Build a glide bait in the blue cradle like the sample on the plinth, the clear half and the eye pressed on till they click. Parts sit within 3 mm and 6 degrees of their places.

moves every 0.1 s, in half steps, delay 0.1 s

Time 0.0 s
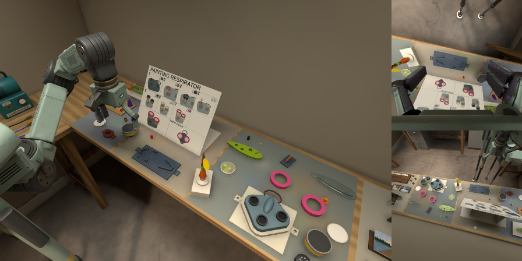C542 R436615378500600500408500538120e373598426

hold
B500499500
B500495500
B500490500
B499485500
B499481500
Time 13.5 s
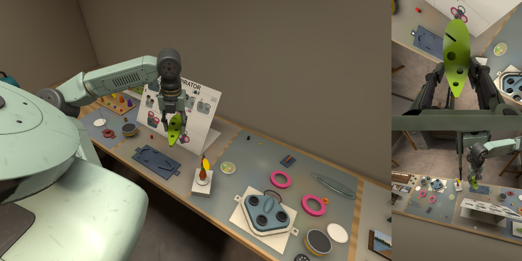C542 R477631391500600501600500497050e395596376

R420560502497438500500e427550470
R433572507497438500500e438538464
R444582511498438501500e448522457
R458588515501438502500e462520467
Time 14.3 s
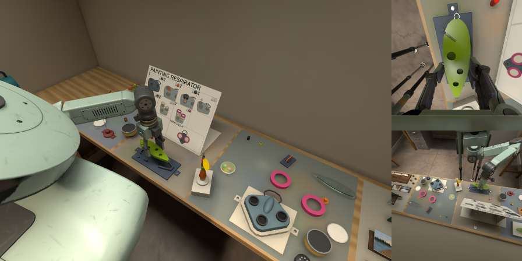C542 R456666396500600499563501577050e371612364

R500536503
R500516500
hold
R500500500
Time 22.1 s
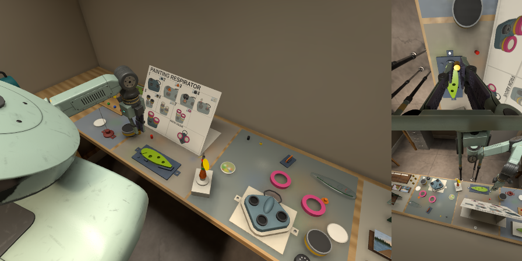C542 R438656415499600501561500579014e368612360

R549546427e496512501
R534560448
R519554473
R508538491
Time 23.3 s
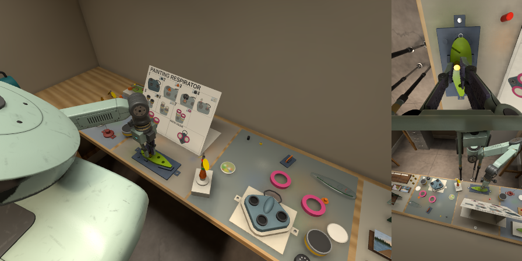C542 R449672398500600501561499579014e366616360

R501514502
R500508500
R500504500
hold
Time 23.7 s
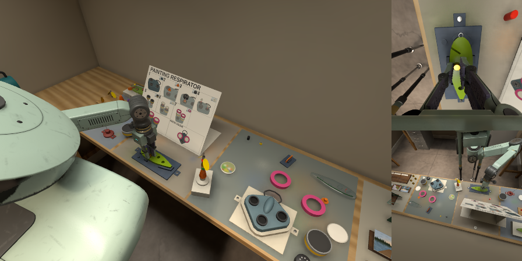C542 R449674398500600501561499579014e366617360

hold
R500500500500500500510
hold
hold
hold
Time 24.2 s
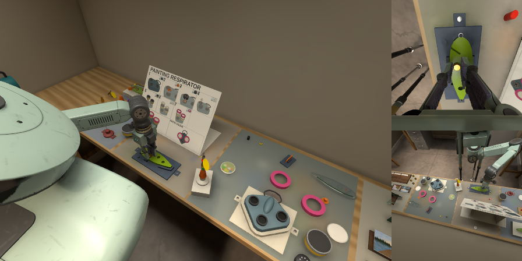C542 R449674398500600501561499579021e366617360

hold
hold
R500486500
R500468503
R497446518
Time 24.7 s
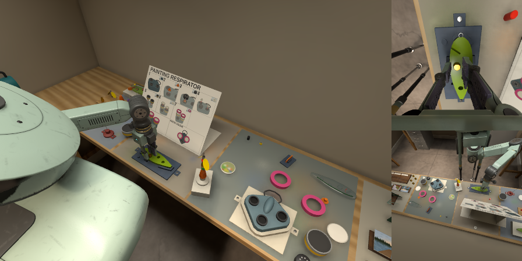C542 R449673398500600501561499579024e366616360

R495434538500500500504
R493442566
R489460593498500501505e531494540
R487484608e533506548
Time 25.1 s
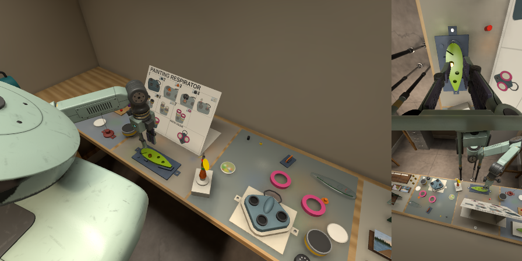C542 R448661406501600501561499579028e370612361

R488508604e532512547
R490534587e524522540
R492552565
R496550535
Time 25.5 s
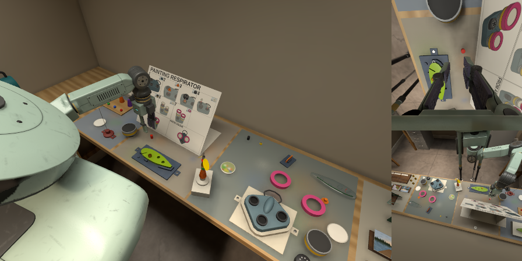C542 R445661428500600499561500579029e376614372

R499538511
R500520500
hold
R500502500500500500500
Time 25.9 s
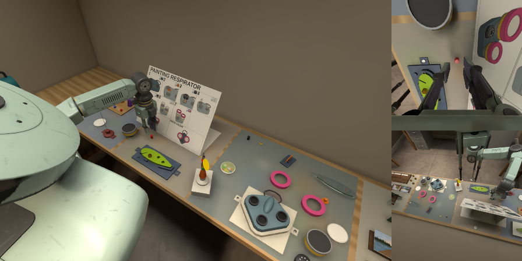C542 R445670432500600500561500579029e377618374

hold
hold
R501508502
R501518502
R501526502
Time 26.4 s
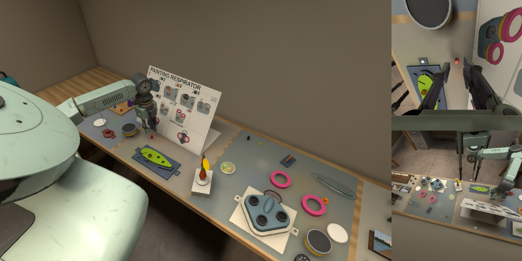C542 R445671433500600500561500579029e377619374

R500528500
R500524500
R500520500500500500477
R500514500
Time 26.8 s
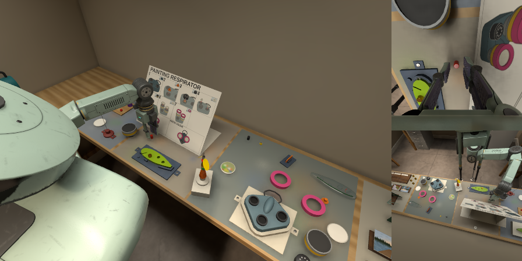C542 R445676433500600500561500579029e376621374

hold
hold
hold
hold
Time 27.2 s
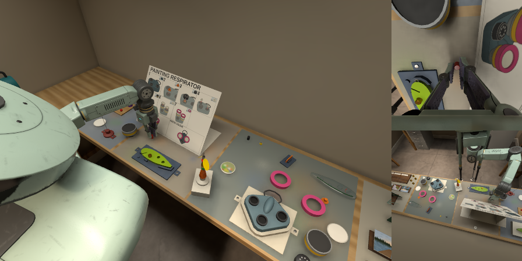C542 R445678433500600500561500579011e376622375

R500488500
R500474497
R504452492
R507434481
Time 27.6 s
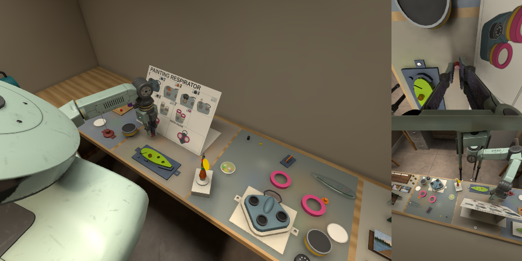C542 R445674432500600500561500579010e376621374

R515432456
R526442431
R533460415
R535480408e490484479
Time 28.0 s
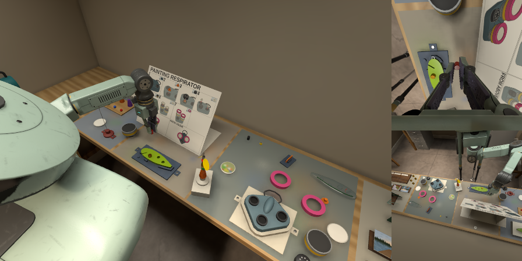C542 R449660421500600501561499579010e376613370

R535498405e490492482
R533514409e491496486
R527536430
R518552453
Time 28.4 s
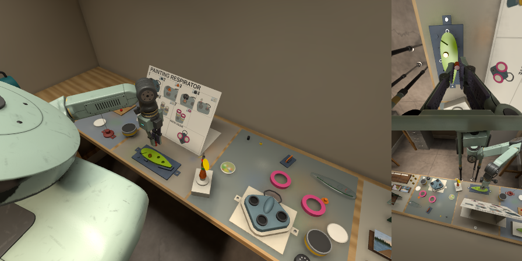C542 R456660403500600501561500579010e374610366

R509550477499500498500
R502534493
R500516500
R500504500
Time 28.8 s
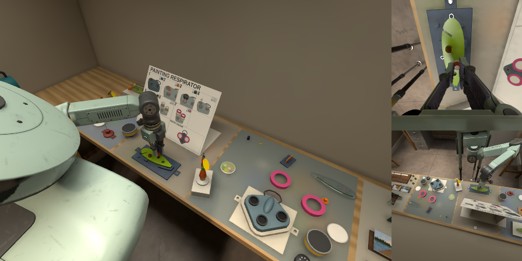C542 R458670397500600500561500579010e373612366

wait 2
R500504500
R500508500
R500512500
R500514500
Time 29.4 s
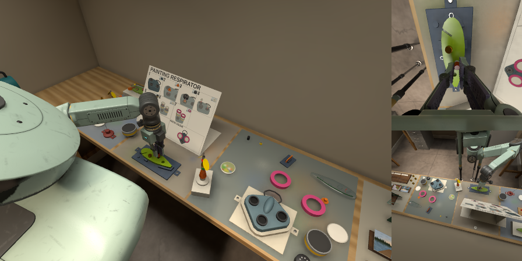C542 R458671397500600500561500579010e373613366

R500516500
R500516500
hold
hold
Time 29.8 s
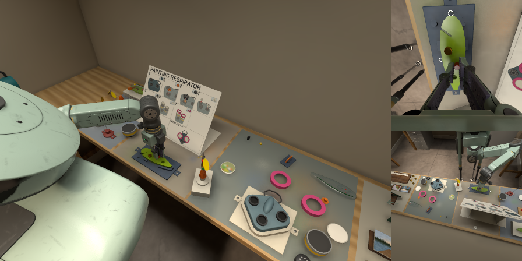C542 R458674397500600500561500579010e373614367

R500500500
hold
R500500500500500500510
hold
hold
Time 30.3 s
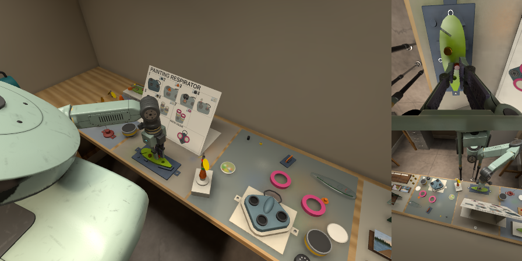C542 R458674397500600500561500579011e373614367

hold
hold
hold
R500488500
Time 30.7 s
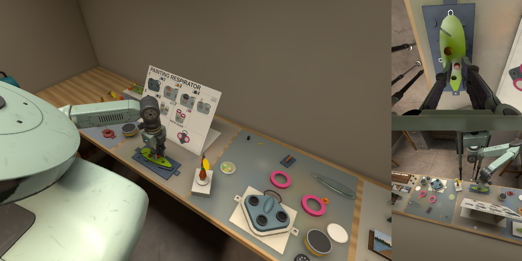C542 R458674397500600500561500579020e373614367

R500470500
R500442500
R499422493500502500500
R499410474e503468482
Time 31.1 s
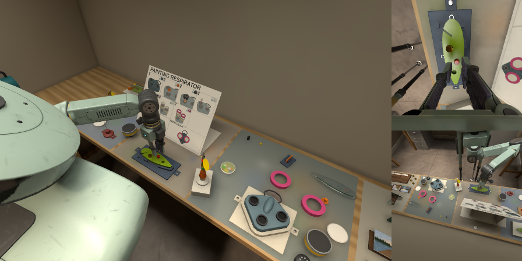C542 R458665397500600500561499579020e373611366

R502406459500504500503e504468481
R521406456500506500500e519478507
R543412467498506501500e540480535
R567424480498506501500e562462542
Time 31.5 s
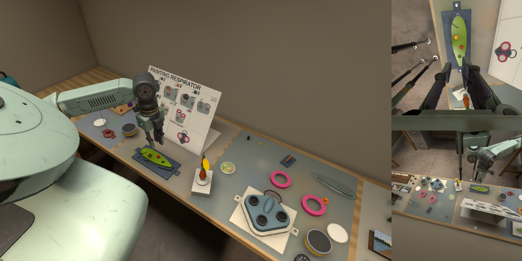C542 R461645389501600501564499577023e375605363

R583434490498506501500e579460551
R595450501e590470557
R604464512499506498500e602488568
R606476520500506500503e604492561
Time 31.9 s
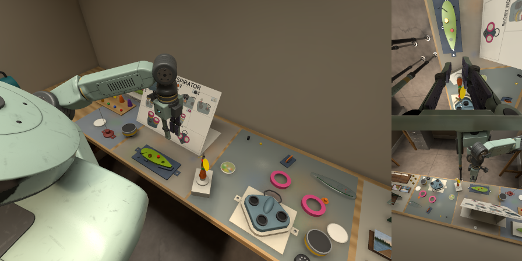C542 R479632387500600500567500575023e391597374

R604484524500506500504e605496553
R607492528e604496543
R605502532502504499500e602508540
R605508537502506499500e602514534
